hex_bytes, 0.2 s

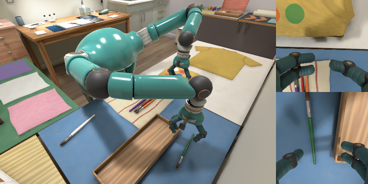R 185 511 366, 0 100 1, -81 0 58, 68, tips 0 -43 143, 12 42 144, -12 42 144. L 223 485 709, -1 100 0, 71 1 -70, 23, tips 0 21 130, 12 -19 131, -12 -19 131. Base. Camera 576, -1 63 78, 100 1 0

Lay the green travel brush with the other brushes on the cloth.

8B56888507FE7FE7C875D800800800800800800800800800800800800800800800D1A800800800800800800800800800800800800
